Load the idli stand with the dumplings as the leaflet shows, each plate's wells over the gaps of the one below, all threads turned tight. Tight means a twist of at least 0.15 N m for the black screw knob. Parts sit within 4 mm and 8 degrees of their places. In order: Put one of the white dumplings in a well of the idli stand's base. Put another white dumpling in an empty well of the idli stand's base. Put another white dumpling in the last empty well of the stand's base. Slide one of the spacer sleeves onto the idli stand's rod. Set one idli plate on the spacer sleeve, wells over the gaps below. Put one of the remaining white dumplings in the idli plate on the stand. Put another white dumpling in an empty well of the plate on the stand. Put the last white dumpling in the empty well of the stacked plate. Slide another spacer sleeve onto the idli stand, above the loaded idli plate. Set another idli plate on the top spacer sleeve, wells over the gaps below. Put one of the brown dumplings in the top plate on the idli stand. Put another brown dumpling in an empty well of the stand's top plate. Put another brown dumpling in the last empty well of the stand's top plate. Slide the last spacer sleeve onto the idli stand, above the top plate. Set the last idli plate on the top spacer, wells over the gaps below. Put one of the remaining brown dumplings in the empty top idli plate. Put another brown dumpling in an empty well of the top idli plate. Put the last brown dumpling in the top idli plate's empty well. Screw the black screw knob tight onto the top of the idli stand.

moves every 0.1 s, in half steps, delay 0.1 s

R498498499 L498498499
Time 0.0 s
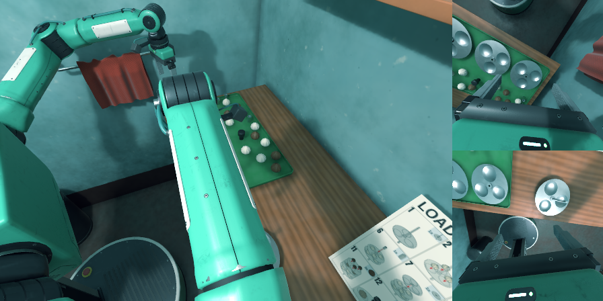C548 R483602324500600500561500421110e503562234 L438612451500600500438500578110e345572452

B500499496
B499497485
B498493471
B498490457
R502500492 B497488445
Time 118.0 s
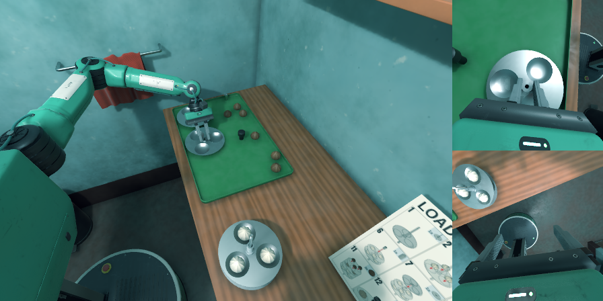C548 R485601244499600500515500401110e458562156 L471668420518585450406500467023e370599444

L500496497
L500476497500500500490
L499452494
L504428480500498500500
L512414461500494500500
L521428434500490500500
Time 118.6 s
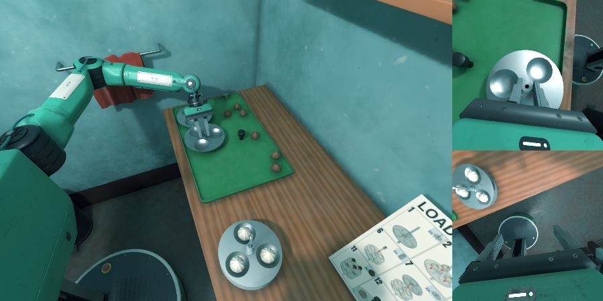C548 R485601244499600500515500401110e458562156 L472660418518585450406500466023e369599444

L528448414500490500500
L531462403500492500500
L532464402500492500500e547484497
L531464401498492499500e554478495
L531464401500492497500
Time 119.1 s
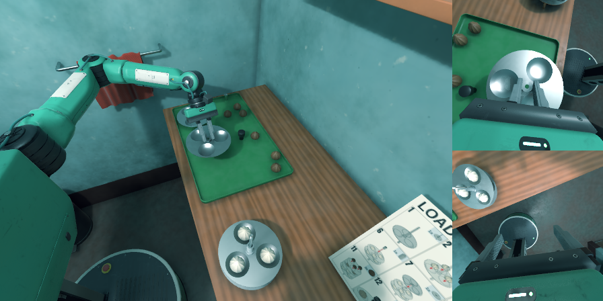C548 R485601244499600500515500401110e458562156 L479646396522585452409499458023e376596444

L531466401500490500500
L531466403500490500500
L531466403500492500500
L531464403500492500500e576468480
L531464401498492499500
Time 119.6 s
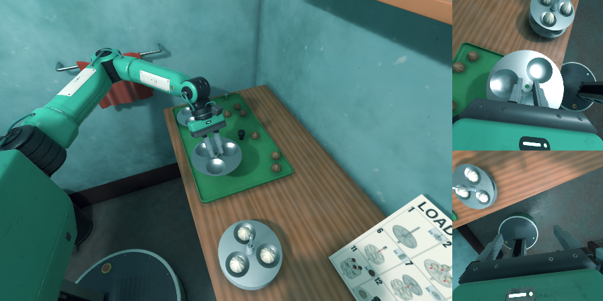C548 R485601244499600500515500401110e458562156 L488637369526585454413500450023e393591442

L529464402500490497500
L531466403501490498500
L531466403500492500500e586462457
L532466402498492499500e582460451
L532464402498492499500e583462444
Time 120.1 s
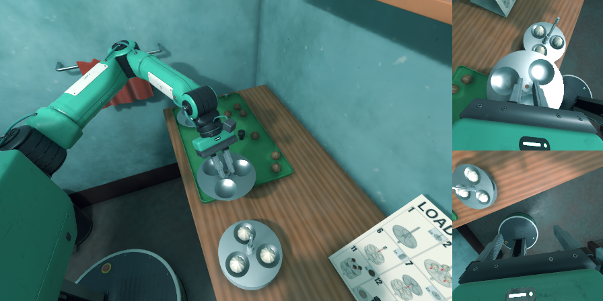C548 R485601244499600500515500401110e458562156 L497628343530585457418500443022e414581433

L531464403500490500500e578462440
L531464403501490498500e576460433
L529466402501492498500e572462430
L530468405498492499500e567464426
L529488412498490499500
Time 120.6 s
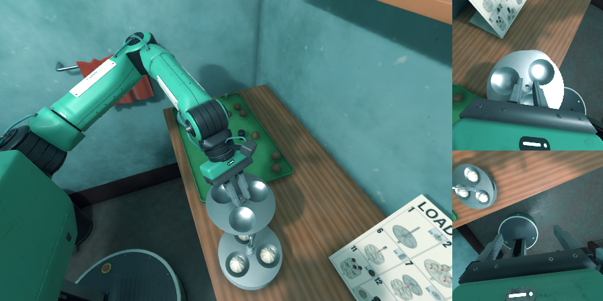C548 R485602244499600500515500401110e458562156 L506619316533585460423500436022e435570416

L524508424498490499500
L513528453500494500500
L503534484
L497524500
hold
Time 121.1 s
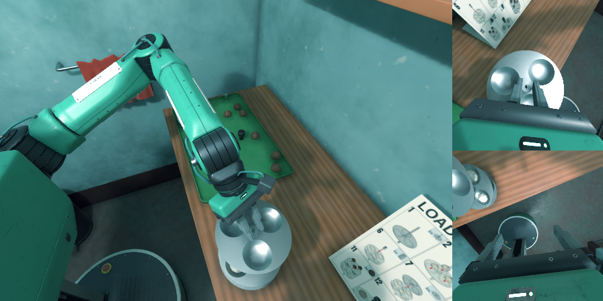C548 R485602244499600500515500401110e458562155 L512623299536585462427500432022e447567402

L497498503
hold
hold
hold
L496498502
L496498505
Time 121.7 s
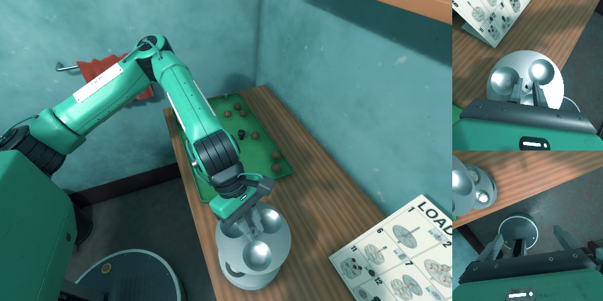C548 R485602244499600500515500401110e458562155 L512624299536585461427500432022e447568403

L496498505
hold
L497498500
hold
L497498500500496497500
L497500500500490497500
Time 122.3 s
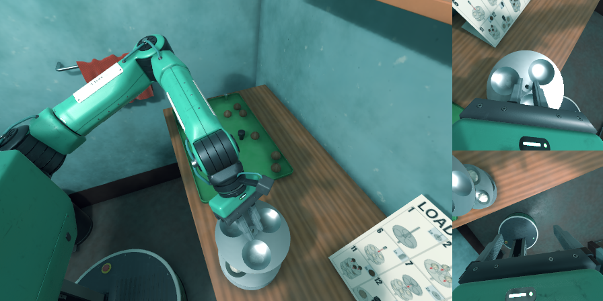C548 R485602244499600500515500401110e458562155 L511624300536585461427500432022e447568403

L497502500500486497500
L497504500498484496500
L497504500497486497500e501490493
L497504500498492499500
L497506500500496500500
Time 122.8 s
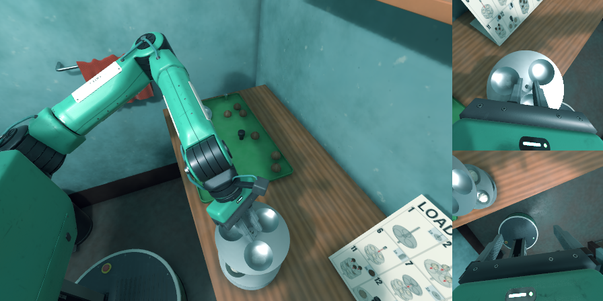C548 R485602244499600500515500401110e458562155 L511626300542584465436501423022e447566402

L497508500
L497508500
L497508500
L497506500
hold
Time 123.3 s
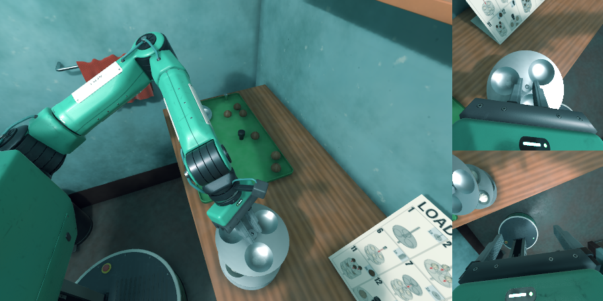C548 R485602244499600500515500401110e458562155 L511628299543584466437501422022e447566401

hold
hold
L497514500
L497530500
L499542502
